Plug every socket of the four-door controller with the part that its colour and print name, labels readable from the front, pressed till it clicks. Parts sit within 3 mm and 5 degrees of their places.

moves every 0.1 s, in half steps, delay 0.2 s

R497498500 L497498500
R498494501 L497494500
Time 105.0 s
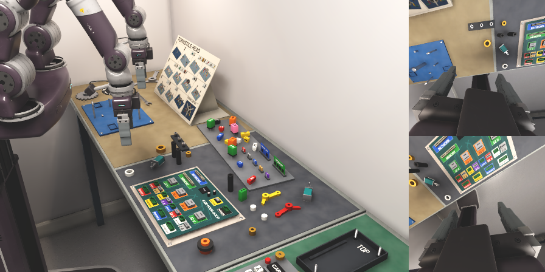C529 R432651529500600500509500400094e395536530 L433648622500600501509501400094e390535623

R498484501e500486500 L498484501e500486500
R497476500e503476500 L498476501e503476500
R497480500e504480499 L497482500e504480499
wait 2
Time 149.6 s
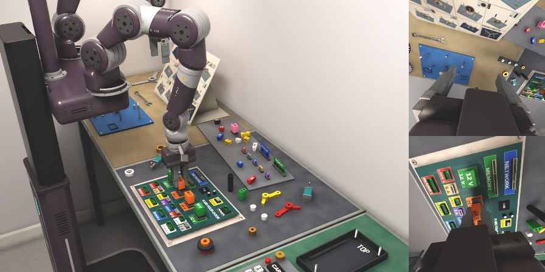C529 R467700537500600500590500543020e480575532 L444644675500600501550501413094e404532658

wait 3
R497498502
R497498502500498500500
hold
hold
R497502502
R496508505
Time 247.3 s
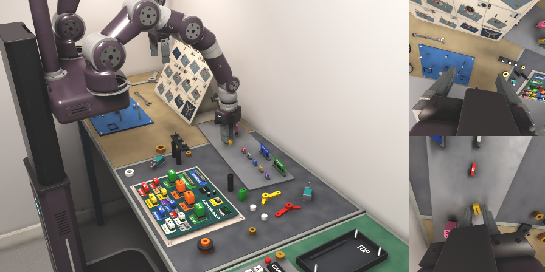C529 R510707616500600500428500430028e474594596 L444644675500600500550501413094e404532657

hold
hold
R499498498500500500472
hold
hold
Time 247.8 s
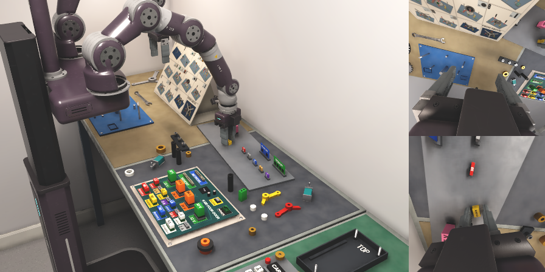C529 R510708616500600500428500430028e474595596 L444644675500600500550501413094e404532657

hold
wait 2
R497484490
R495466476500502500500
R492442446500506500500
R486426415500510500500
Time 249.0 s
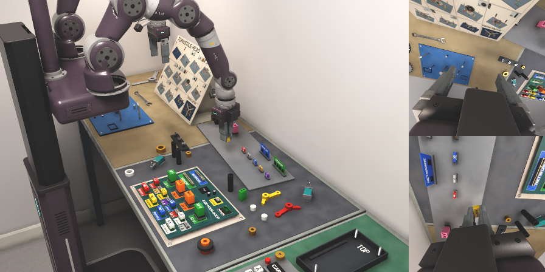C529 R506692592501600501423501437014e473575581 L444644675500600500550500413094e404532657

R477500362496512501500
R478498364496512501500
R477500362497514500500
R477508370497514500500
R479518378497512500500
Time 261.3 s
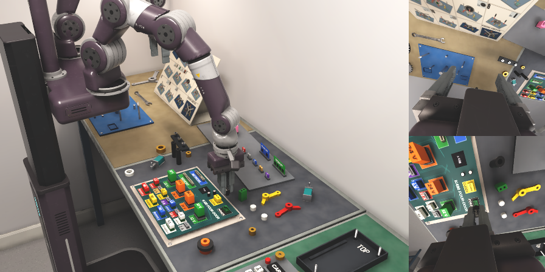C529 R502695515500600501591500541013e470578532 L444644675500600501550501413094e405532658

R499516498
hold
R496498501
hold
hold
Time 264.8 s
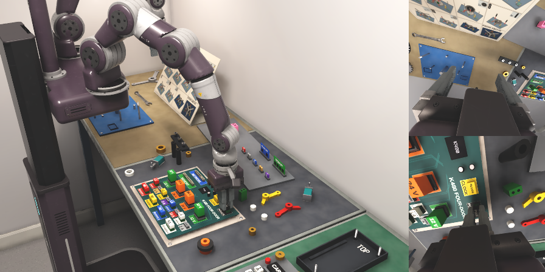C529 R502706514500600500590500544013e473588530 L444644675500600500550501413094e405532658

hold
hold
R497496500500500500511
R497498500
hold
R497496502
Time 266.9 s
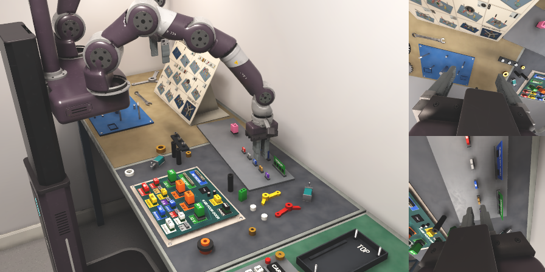C529 R534696566499600499594501535018e485589564 L444644675500600501550501413094e404532658

hold
R497498500
hold
R497500500
R499510498
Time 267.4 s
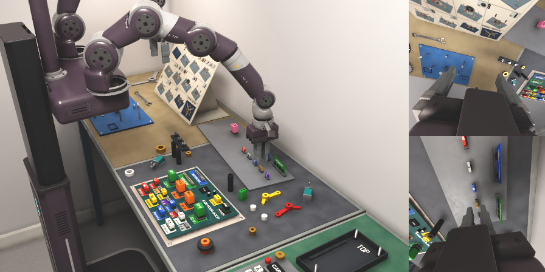C529 R534699567500600500594500535018e486592565 L444644675500600501550501413094e404532658

R499522498500498500500
R497530500
R498530501
R498524501
R497516500
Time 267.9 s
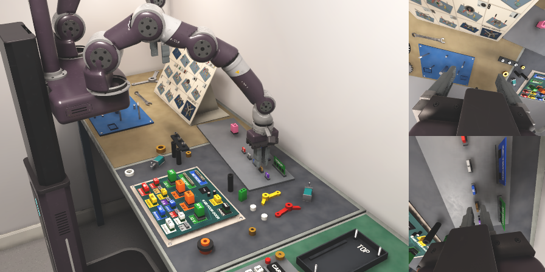C529 R535704566499600500593501536018e486597565 L444644675500600501550501413094e404532658

R497508500
hold
hold
R496498501499500498482
hold
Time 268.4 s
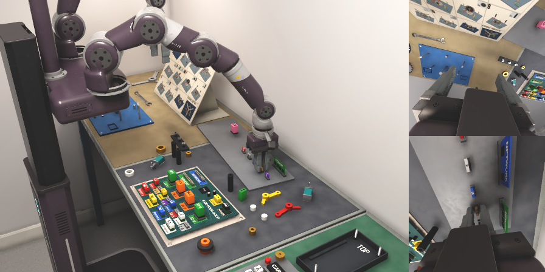C529 R535707566500600500593500536018e487601565 L444644675500600501550501413094e404532658

hold
hold
hold
hold
R497482500
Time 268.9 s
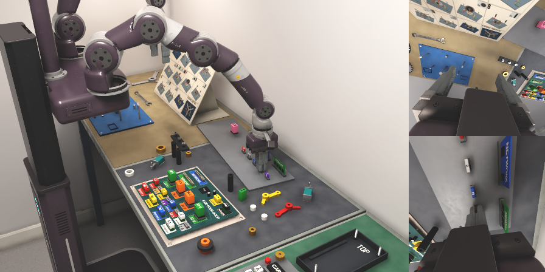C529 R535707567500600500593500536004e487600565 L444644675500600501550501413094e404532658

R494464499
R482442496
R460428490501498502500
R428436481
R401456474500498500500
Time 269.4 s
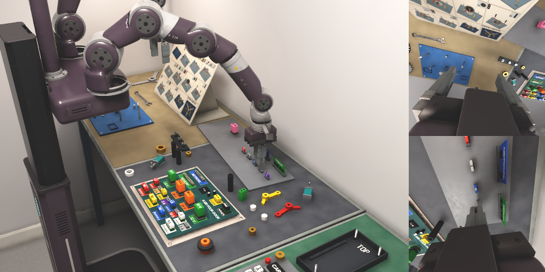C529 R532699566501600500593499536004e485593565 L444644675500600501550501413094e404532658

R380476467498496501500
R370490463500496503500
R367496462500496503500
R368498464498496501500
R365498463498496501500
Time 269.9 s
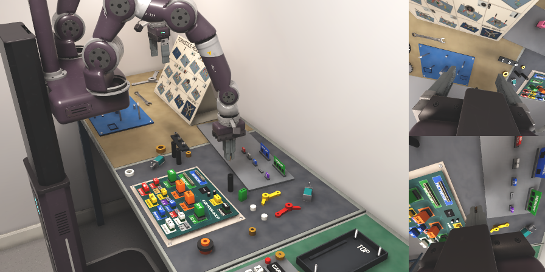C529 R503691558501600501592499539004e473573560 L444644675500600500550501413094e404532658

R365498463500496503500
R365498463500496503500e442484469
R368500464498496501500e444490462
R382508469e472500456 Le504498502
R405518476500498500500e496516451 Le503500500
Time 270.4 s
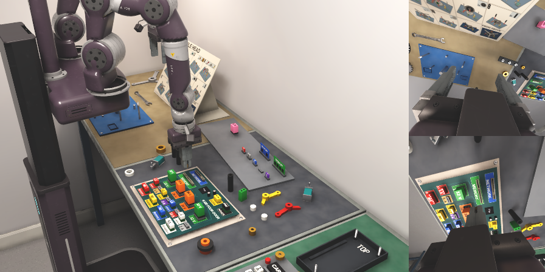C529 R465691547500600500591500542004e456565550 L444644675500600500550501413094e405532658

R438540484498498501500e514542455
R468556491e528562467 Le495502496
R486550495e529556478
R494532499
R497516502
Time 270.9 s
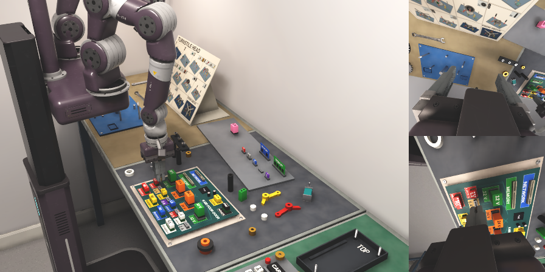C529 R450701544500600500590500544004e458573541 L444644675500600501550501413094e404532658

hold
hold
hold
hold
hold
hold
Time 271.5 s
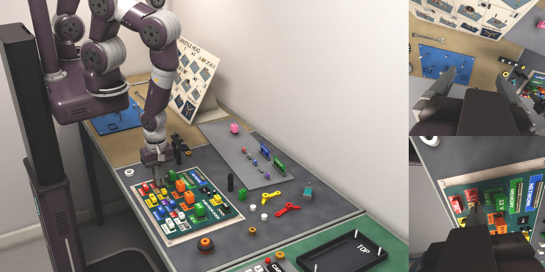C529 R450704544500600500590500544004e460578539 L444644675500600501550501413094e404533657

R497502500
R498508497
R499510498500498500500
R497510500
hold
hold
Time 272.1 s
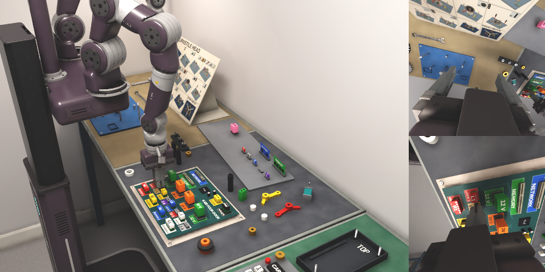C529 R450706543500600500590500544004e461580539 L444644675500600501550501413094e404533657

hold
R498510501
R497516500
R497518500
R497518500
R497516500
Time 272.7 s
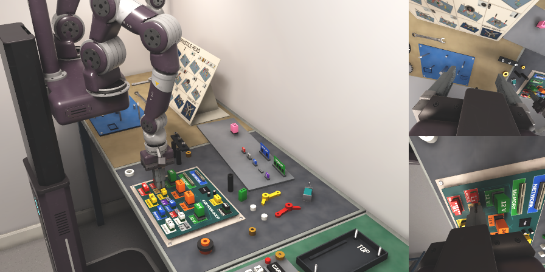C529 R450707543500600500590500544004e461582538 L444644675500600500550501413094e404533657

R497514500
R497510500
R497504500
R497500500
R497496500
hold
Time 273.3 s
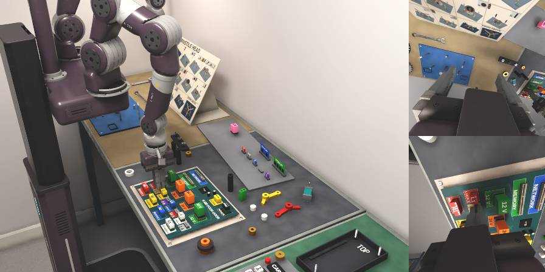C529 R450707543500600500590500544004e461582538 L444644675500600501550501413094e404533657

R497494500
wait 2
R497496500500500500511
R497498500
hold
R498498501
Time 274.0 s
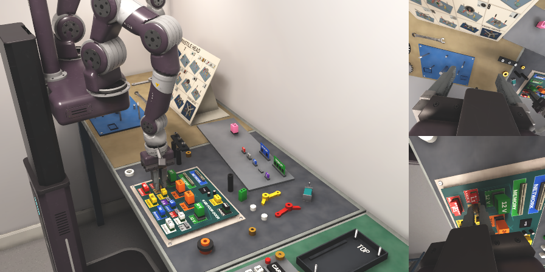C529 R450707543500600500590500544015e461581538 L444644675500600501550501413094e404533657

R500488500
R503472500500502500503
R518452504
R539440508
R568450511500502500500
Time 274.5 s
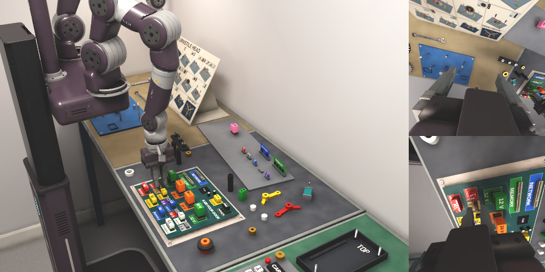C529 R451703543500600500590500544018e460578539 L444644675500600501550501413094e404533657

R596468515500504500500e532468539
R618486517500504500500e557488532 Le503496500
R625498517502504499500e561502524
R628502517502504499500e551514524
R627498520502504499500e542516523
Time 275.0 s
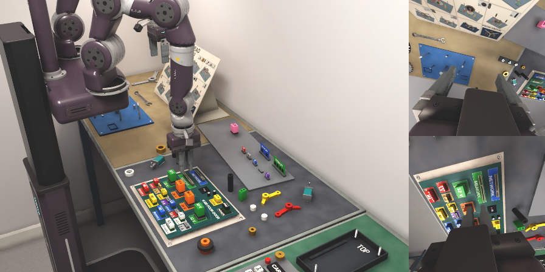C529 R474693547500600500591500541018e467567548 L444644675500600501550501413094e405532658

R626498521500504500500
R624498519502504499500
R627500520500504497500
R623500521500504497500
R617500520502504499500
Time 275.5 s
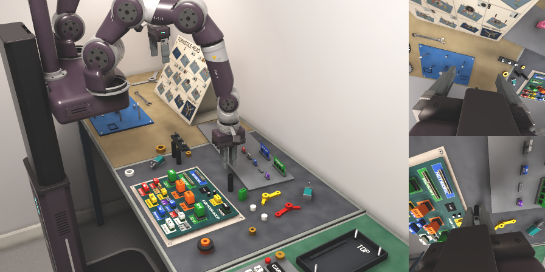C529 R509693552499600500593501538018e480572554 L444644675500600501550501413094e404532658

R608500517502504499500
R581510512
R550520507500502497500
R524522505
R506518501
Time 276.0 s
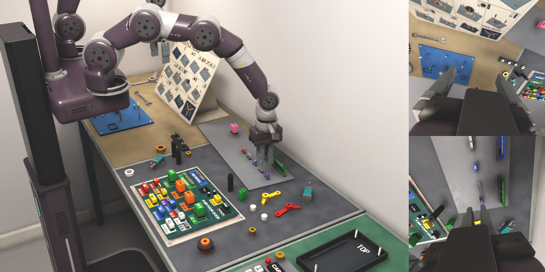C529 R536695556499600500594501535018e489586558 L444644675500600501550501413094e404532658

R499510498
R497502500
hold
hold
R496510501
R496522501500502500500
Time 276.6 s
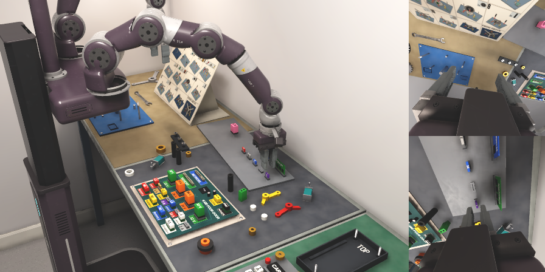C529 R539698556500600500594500534018e491592558 L444644675500600501550501413094e404532658

R498530501
R498530501
R497524500
R497516500
R496508501
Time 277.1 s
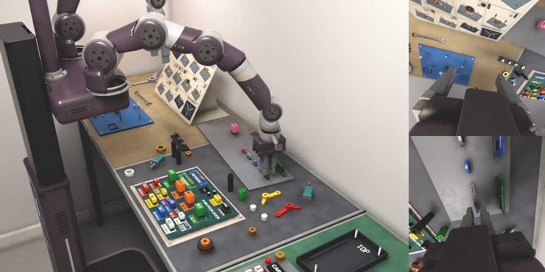C529 R539705556499600500594501533018e491598558 L444644675500600501550501413094e404532658

hold
hold
R498498501499500498482
hold
R497496500500500500500
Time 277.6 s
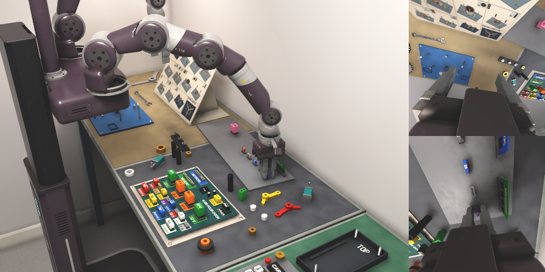C529 R539707556500600500594500533018e491600558 L444644675500600501550501413094e404532658

hold
hold
R498498501
hold
hold
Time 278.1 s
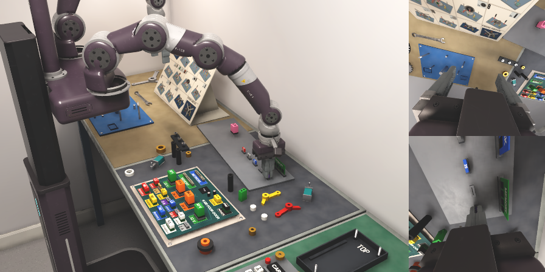C529 R539707556500600500594500533004e491600558 L444644675500600501550501413094e404532658

R498482501
R494460499
R478434494
R454416485500498500500
R421414474
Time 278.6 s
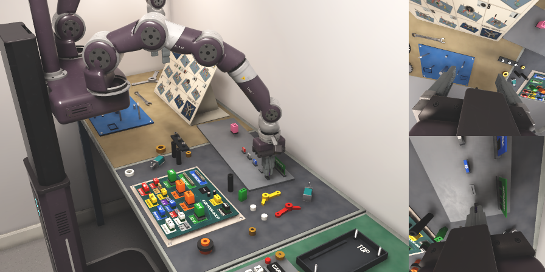C529 R538702556500600500594500533004e490591558 L444644675500600501550501413094e404532658

R391426464500496503500
R375454456500494503500
R368478454500494503500
R365492453500494503500
R362498453500494503500
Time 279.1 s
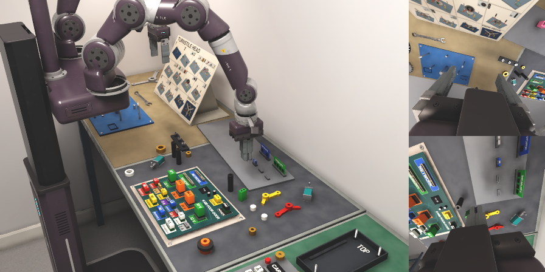C529 R516685548501600500593499536004e480569553 L444644675500600500550501413094e404532658

R364500455
R362504456498496501500
R364524455497494502500
R372546459498494501500e448536444 Le500498500
R399566468500494500500e467562442 Le500498500
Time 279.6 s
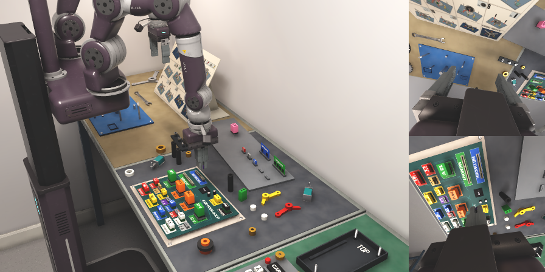C529 R481685536501600501591499540004e466560542 L444644675500600500550501413094e404532658

R429574478
R460560487
R485540496498500501500
R496520501
hold
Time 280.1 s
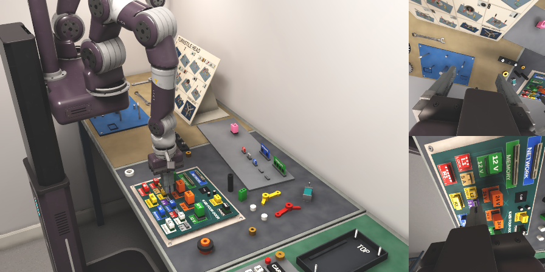C529 R458701528501600501590499544004e458575527 L444644675500600501550501413094e405532658

hold
hold
hold
hold
hold
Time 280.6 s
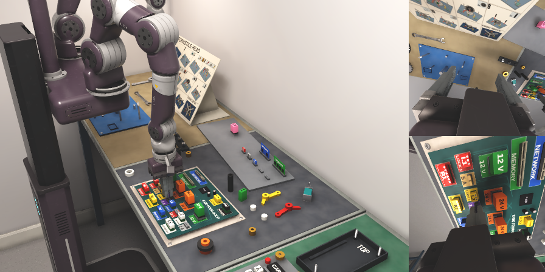C529 R457704528500600500590500544004e459577527 L444644675500600501550501413094e405532658

R497502500
R496506501
R497510502
R498510501
hold
hold
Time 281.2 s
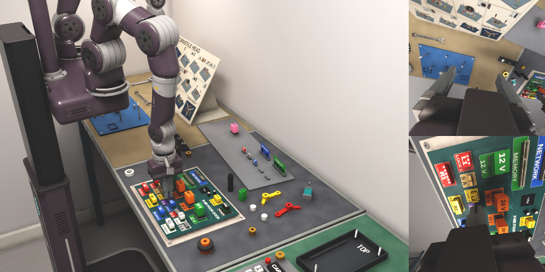C529 R457705528500600500590500544004e460579527 L444644675500600501550501413094e405532658

hold
R497510500
R498516501
R498518501
R497522500
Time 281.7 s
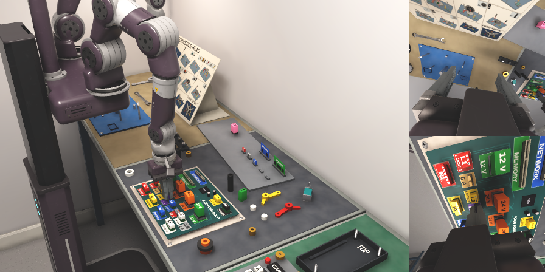C529 R457706528500600500590500544004e460579526 L444644675500600500550501413094e405532658

hold
hold
R498510501
R498504501
R498498501
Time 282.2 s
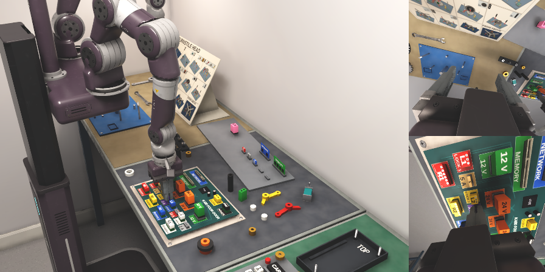C529 R457707528500600500590500544004e460581526 L444644675500600500550500413094e405532658

R497494500
hold
hold
hold
hold
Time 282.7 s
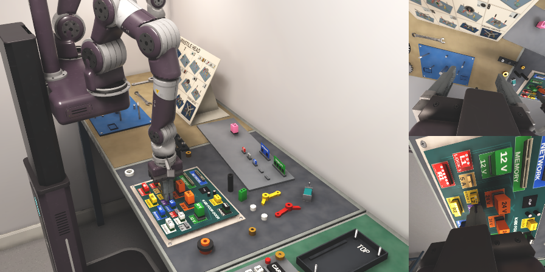C529 R457707528500600500590500544004e460580526 L444644675500600501550501413094e404532658

R498496501498498501511
R498498501
R497500500500500500500
R497498500
R498484501
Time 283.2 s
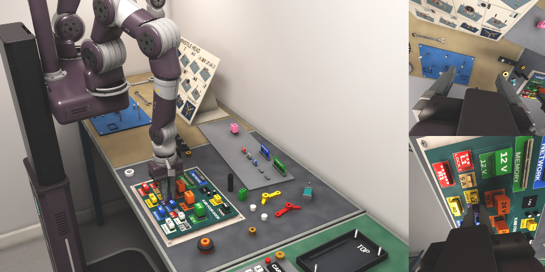C529 R457707528500600500590500545015e460580527 L444644675500600501550501413094e405532658

R501468504499500498503
R509448516
R526438531500502500500
R549452556
R568474577501504502500e553476578 Le502500499
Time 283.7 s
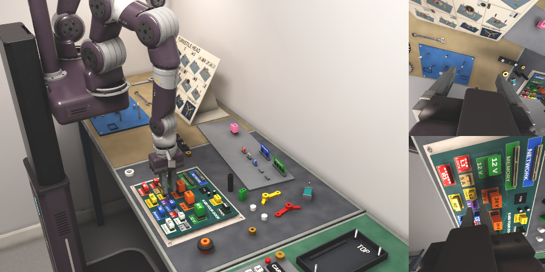C529 R460697531500600499590500544018e460570532 L444644675500600501550501413094e405532658

R583488590502506499500e574490585 Le498500501
R590498600e565500594
R592502603502504499500e536508598 Le500500500
R590500600502504499500e522512589
R588498601500504500500e518516581 Le497500500
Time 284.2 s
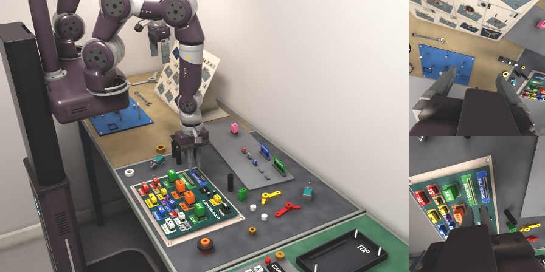C529 R483694555500600500592500540018e474568557 L444644675500600501550501413094e405532658

R591498604500504500500e520520577
R591500604502506499500
R591500604
R588500601504504499500
R581502592504504499500
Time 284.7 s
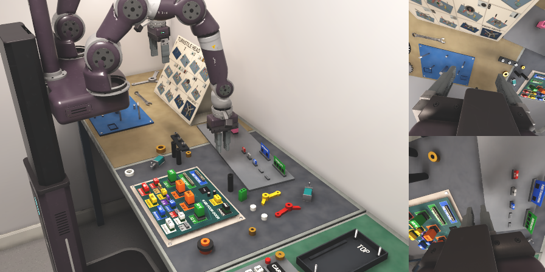C529 R505693580500600499593501537018e478572573 L444644675500600501550501413094e404532658

R562508573502504499500
R544518552
R522522526
R506520508
R498512501
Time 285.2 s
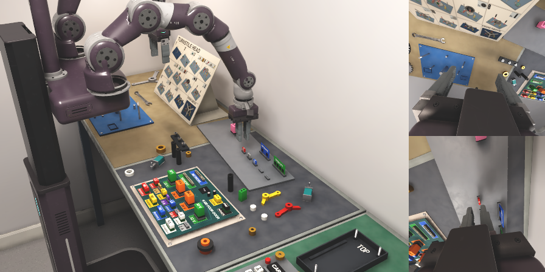C529 R522696599499600499594501534018e483583585 L444644675500600501550501413094e404532657

hold
hold
hold
R500510500
R502524499
R502530499
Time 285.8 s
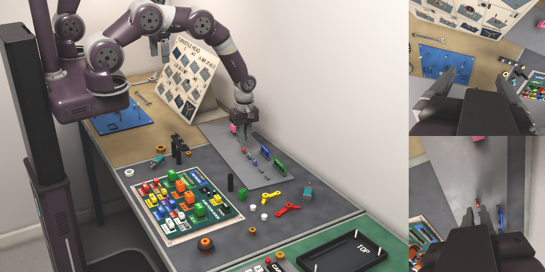C529 R523699599500600500594500534018e484586586 L444644675500600500550501413094e404532658

R499530498
R497526500
R497518500
hold
R497500500
